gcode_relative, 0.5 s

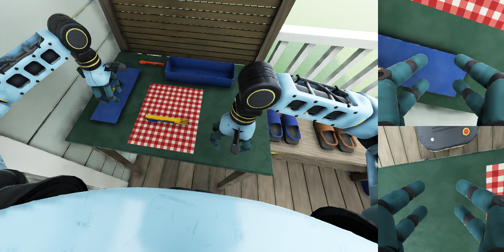R 296 -92 928, -12 3 -99, 20 98 0, 36, tips 19 -26 131, 19 26 131, -19 26 131, -19 -26 131. L 447 331 926, 0 0 -100, -98 -21 0, 31, tips 19 23 131, 19 -24 131, -19 -24 131, -19 24 131. Base. Head 6 61. Camera 117 8 1349, 47 5 -88, 11 -99 0

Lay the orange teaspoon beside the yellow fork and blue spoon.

T1 G91 G1 X0.6 Y0.6 Z-0.2 A0.0 B0.0 C0.0 S35.6
T2 G91 G1 X0.1 Y0.0 Z-0.1 A0.0 B0.0 C0.0 S30.9
M100 (base) 10.7 20.9 -11.6
